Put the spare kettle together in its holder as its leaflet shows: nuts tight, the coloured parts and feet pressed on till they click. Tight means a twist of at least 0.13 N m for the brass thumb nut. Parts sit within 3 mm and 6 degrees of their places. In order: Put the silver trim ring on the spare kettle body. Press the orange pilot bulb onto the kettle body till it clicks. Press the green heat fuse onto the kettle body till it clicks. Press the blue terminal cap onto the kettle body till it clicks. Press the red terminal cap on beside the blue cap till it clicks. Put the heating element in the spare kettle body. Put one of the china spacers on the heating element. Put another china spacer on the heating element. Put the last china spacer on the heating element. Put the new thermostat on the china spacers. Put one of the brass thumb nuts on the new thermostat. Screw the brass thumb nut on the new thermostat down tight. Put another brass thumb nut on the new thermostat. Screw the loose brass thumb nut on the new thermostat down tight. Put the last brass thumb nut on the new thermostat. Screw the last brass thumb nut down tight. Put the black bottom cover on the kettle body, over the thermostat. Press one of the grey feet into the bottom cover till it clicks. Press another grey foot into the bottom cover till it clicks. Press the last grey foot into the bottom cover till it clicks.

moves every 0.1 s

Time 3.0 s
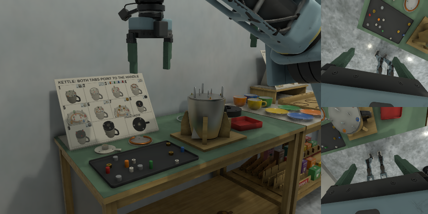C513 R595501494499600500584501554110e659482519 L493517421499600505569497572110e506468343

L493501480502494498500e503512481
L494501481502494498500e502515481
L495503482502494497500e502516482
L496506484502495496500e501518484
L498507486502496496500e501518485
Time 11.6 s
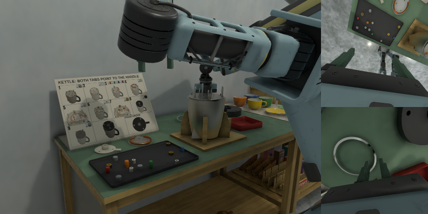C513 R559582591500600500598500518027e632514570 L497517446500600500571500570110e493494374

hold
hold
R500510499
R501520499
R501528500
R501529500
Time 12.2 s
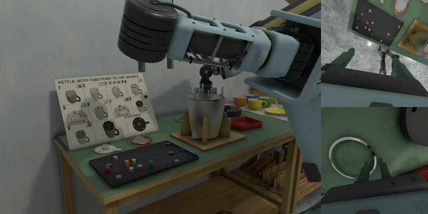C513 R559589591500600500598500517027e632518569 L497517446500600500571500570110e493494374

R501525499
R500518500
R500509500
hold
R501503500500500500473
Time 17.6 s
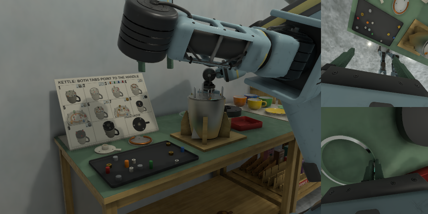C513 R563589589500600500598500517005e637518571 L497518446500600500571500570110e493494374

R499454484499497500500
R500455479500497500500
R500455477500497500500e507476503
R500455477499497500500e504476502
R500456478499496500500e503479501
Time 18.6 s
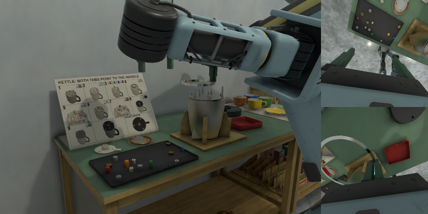C513 R563541564500600500595500531005e640495572 L497518446500600500571500570110e493493374

R500478456500494500500
R500485453500493500500
R501491451499492499500
R501495451499493500500
R500496452499493500500e484493494
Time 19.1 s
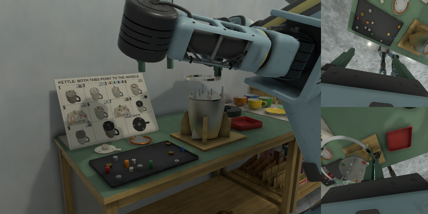C513 R564534542500600500591500542005e634490569 L497518446500600500571500570110e493493374

R500497456500493500500e483493492
R500503470500495500500e487497494
R500509484
R500507494499499500500
hold
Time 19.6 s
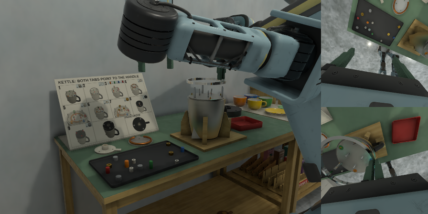C513 R564535525500600500587500550005e628489567 L497517446500600500571500570110e493494374

R500500500
hold
hold
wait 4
R502508499
R503516499
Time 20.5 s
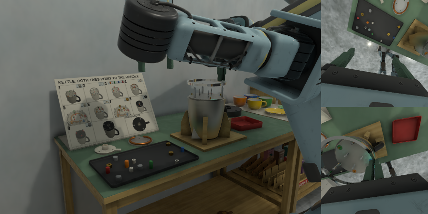C513 R564537525500600500587500550005e629490567 L497517446500600500571500570110e493494374

R502520499
R500520499
R500519499
R500516500
R500509500
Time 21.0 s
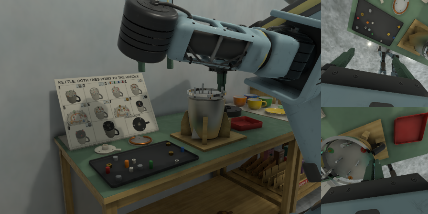C513 R564547525500600500587500550005e629496568 L497518446500600500571500570110e493494374

R500503500
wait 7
R500501500
R500504500
R500506499
R500506499
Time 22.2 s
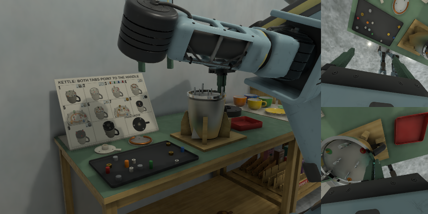C513 R564549525500600500587500550005e628497568 L497517446500600500571500570110e493494374

R500505500
R500505500
R500506500
R500506500
R500500500
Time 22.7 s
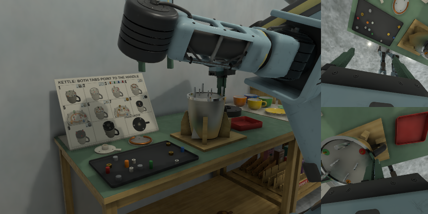C513 R564551524499600500587500550005e628498568 L497517446500600500571500570110e493494374

hold
hold
hold
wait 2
R500500500500500500514
R500500500500500500511
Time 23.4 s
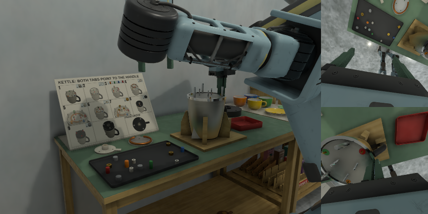C513 R564551524500600500587500550007e628498568 L497517446500600500571500570110e493494374

hold
hold
hold
hold
R500489500 L496509500500502500460
R501477501 L492520500500505500460
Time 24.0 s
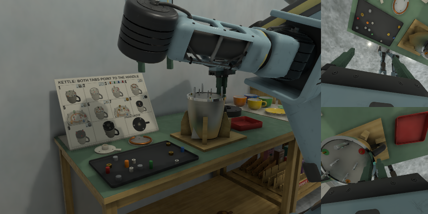C513 R565550524500600500587500550016e628497568 L497519446500600500572500570103e493494374

R504466504 L487532499500507500460
R510461508500498500500 L483541499500509500460
R523470518500496500500 L481546500500511500460
R536484527500495500500 L481547500500511501470
R542492533499494499500e551501514 L481547500500511501500
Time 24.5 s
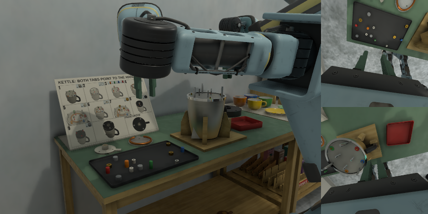C513 R574534532499600500584500554016e640491571 L488541446501600499583500556031e494502371

R543493533499494499500e552502510 L481546500500511501500
R542493531500494500500e553505507 L480547499501511501500
R542494532500494500500e552504502 L480548499501511500500
R542494532500494499500 L481547499500511500500
R542493532500494499500 L482546500500511501500e498509505
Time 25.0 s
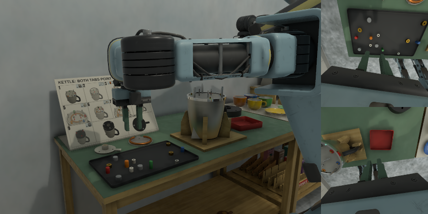C513 R597531549500600500577500563016e669494574 L477566447501600500593499537030e494509371

R540493531500494500500 L483544499500510501500e498509506
R538494529500494500500 L486539499500508501500e498508506
R529496522500496499500 L492531500
R520497515500497499500 L496521500500502500500
R509498508 L498511500
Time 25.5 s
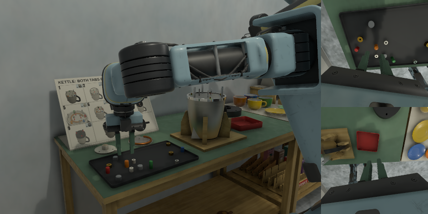C513 R615528563500600499571501570016e689497570 L471585447501600499597500526030e493513374

R503500503
hold
hold
hold
L500502501500503501500
L500504501500506500500
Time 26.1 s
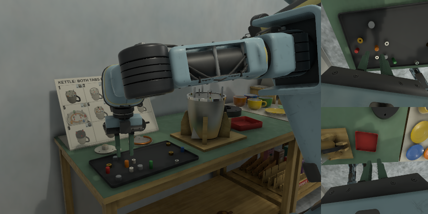C513 R616528564500600500571500571016e689497569 L471586447500600500597500524030e492513374

L501506502500510500500
L501507503500514500500
L501508504500516500500
L500508504500515500500
L501510503500512500500
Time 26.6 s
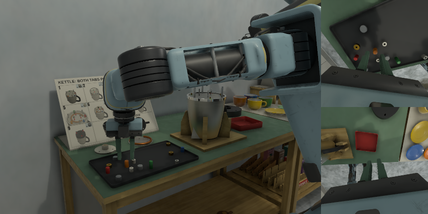C513 R616528564500600500571500571016e689497569 L471590449500600500600500499030e492515377

L501512501500509500500
L500514500500505500500
L499513500
L500508500
hold
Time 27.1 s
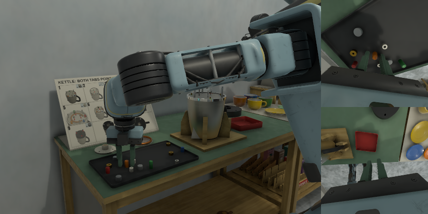C513 R616528564500600500571500571016e689497569 L471596449500600499600500491030e492517378

hold
L500500500500500500479
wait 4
L500500500500500500495
hold
hold
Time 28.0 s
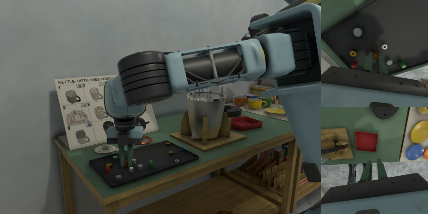C513 R616528564500600500571500571016e689497569 L471596449500600499600500491013e492517378

L501489501
L503477503
L513467509
L523464516e498488502
L531465523500500499500e496489509
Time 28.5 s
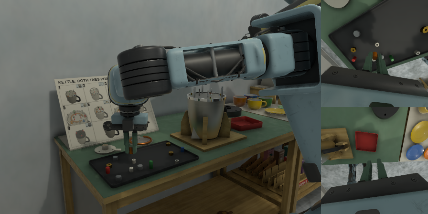C513 R616528563500600500571500571016e689497569 L477583453499600500600501491013e491513378

L536468526500500499500e495492514
L538470527e494492519
L538470527e494492523
L539469527500500499500e494491526
L538469526e495489530
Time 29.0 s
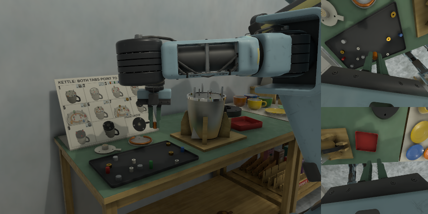C513 R616528564500600500571500571016e689497569 L495568465499600500600501491013e488509389

R500500500 L538470526e495489531
L538469527e497488536
L539470526e499487538
L538468527e501484539
L538470526e504484542
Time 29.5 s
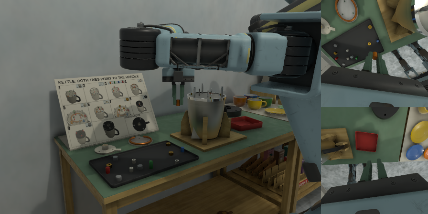C513 R616528564500600500571500571016e689497569 L518550479499600500600501491013e487501408

L538470527e506483541
L539471527e509481541
L540475528e512482542
L541483528e515487543
L539493526e517491541
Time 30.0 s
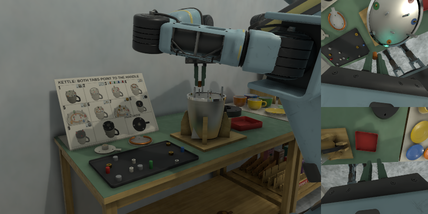C513 R616528563500600500571500571016e689497569 L540536494500600499600500491013e494492432

L527506518
L514518510
L505522504
L501520500
L500511499
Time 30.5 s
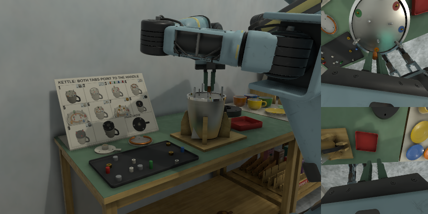C513 R616528563500600500571500571016e689497569 L548544499500600500600500491013e497495440

L500504500
hold
L500500500
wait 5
L501501500
L502502500
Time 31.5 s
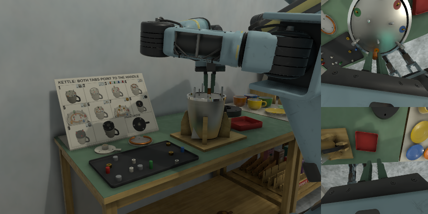C513 R616528564500600500571500571016e689497569 L548545499500600500600500491013e497496440

L504504500
L504504500
L503504500
L501505500
L500506500
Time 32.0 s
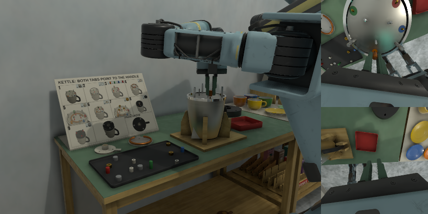C513 R616528564500600500571500571016e689497569 L550547499500600500600500491013e497497441

L500506500
L500506500
L500506499
L500506499
L500506499
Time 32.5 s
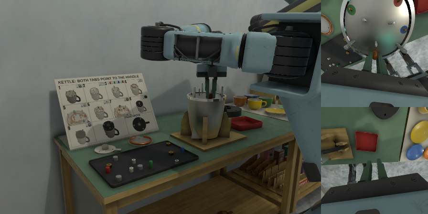C513 R616528564500600500571500571016e689497569 L550550499500600500600500491013e497499441

L500505499
hold
hold
L500502500499500500515
L500501500499500500508
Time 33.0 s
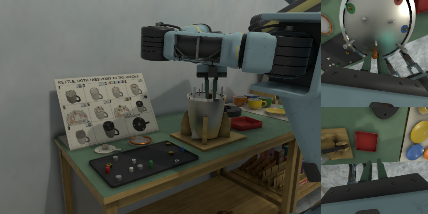C513 R616528563500600500571500571016e689497569 L550550499500600500600500491023e497499442

L500500500
hold
hold
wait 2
L500490500
L499478500
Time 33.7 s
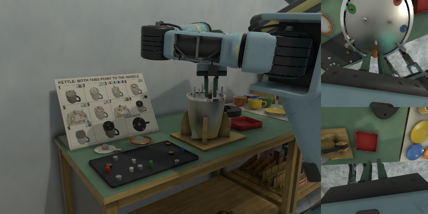C513 R616528564500600500571500571016e689497569 L550547499500600500600500491021e497498442

L496467497501502500500e500480494
L491465492500504500500
L480479481500509499500
L469501471500514499507
L465517467500515500500
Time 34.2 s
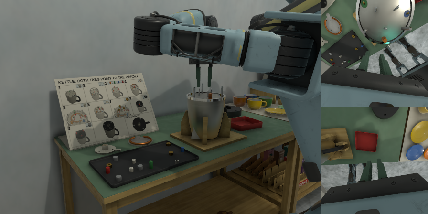C513 R616528564500600500571500571016e689497569 L539538489500600500597500475028e493494431

L466524468500515500500
L468527470500514500500e489516455
L469528470500514500500
L469529470500514500500
L469529470500514500500
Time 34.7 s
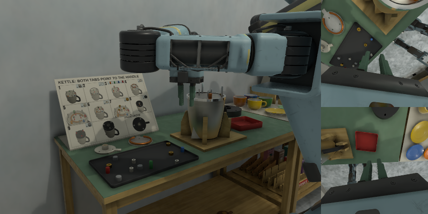C513 R616528564500600500571500571016e689497569 L523552475501600500588500453028e487504406

L469529470500513501500
L468529470500513501500
L468529470500514500500
L469528470500514500500
L469528470500514500500
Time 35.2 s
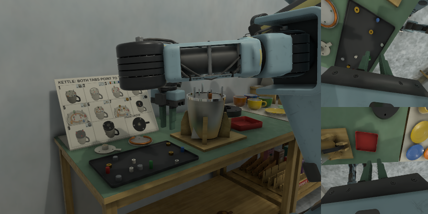C513 R616528563500600500571500571016e689497569 L504569458501600500572500430028e490511383

L469529471500514501500e510503467
L472529473500512501500e509501474
L476528477500510500500
L485524485500507500500
L493519493
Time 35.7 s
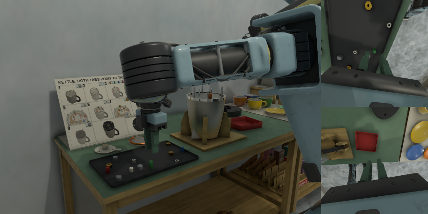C513 R616528563500600500571500571016e689497569 L492583447501600500557500418028e494513371

L498511498500501501500
hold
hold
hold
hold
L500507500
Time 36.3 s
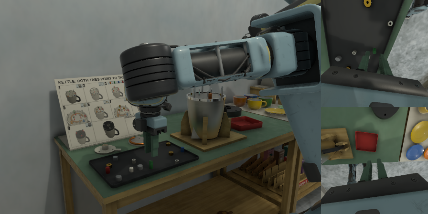C513 R616528564500600500571500571016e689497569 L492585447500600500557500418028e494513371

L500515499
L500518498
L499517498
L500515499
L500512500
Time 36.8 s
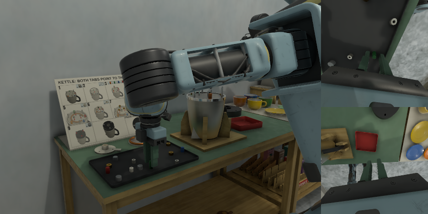C513 R616528563500600500571500571016e689497569 L492594446500600500557500418028e494516372

L500507500
hold
L500500500
L500500500500500500480
hold
hold
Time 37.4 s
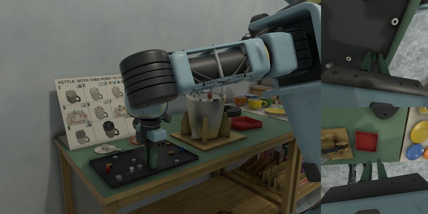C513 R616528564500600500571500571016e689497569 L492595446500600500557500418018e494517372

hold
hold
L500500500500500500496
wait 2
L500489501
L502478504
L507468514
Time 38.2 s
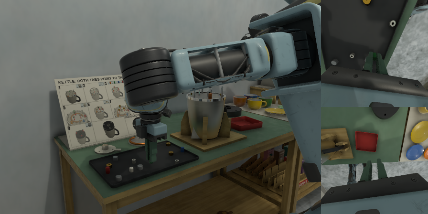C513 R616528563500600500571500571016e689497569 L492591447500600500557500418011e494515371

L513464525
L517463534e489491529
L520466538500501499500e488489536
L520468539e490492539
L520468539500501500500e492493543
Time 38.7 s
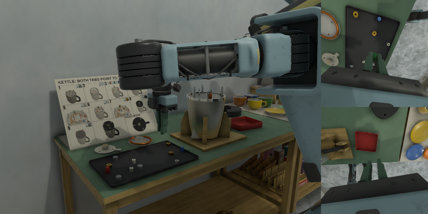C513 R616527564500600500571500571016e689497569 L502570466500600500556500417011e489511387

L520467539e494490544
L520468539e496488543
L520467539
L520468538500501499500
L520468538
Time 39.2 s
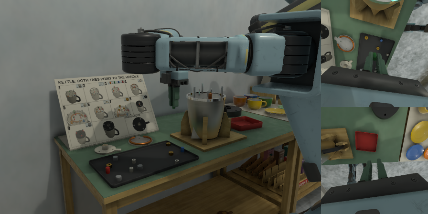C513 R616528563500600500571500571016e689497569 L514552486500600500555499417011e488505411

L520467539
L521468540e511480545
L522471541501501500500
L522476543
L523483544500501500500
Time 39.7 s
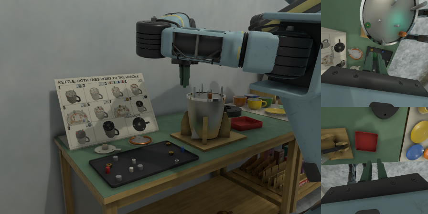C513 R616528563500600500571500571016e689497569 L526537508501600500554499416011e494496435

L523491544500501501500
L521498540e523494538
L514510528
L507519515
L502523505
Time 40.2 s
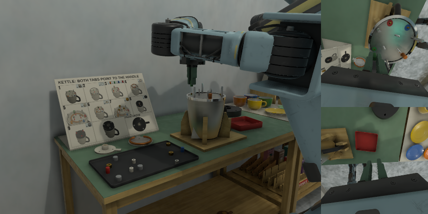C513 R616528564500600500571500571016e689497569 L534541523500600499554499416011e504496452

L501520501
L500512499
hold
hold
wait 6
L500501500
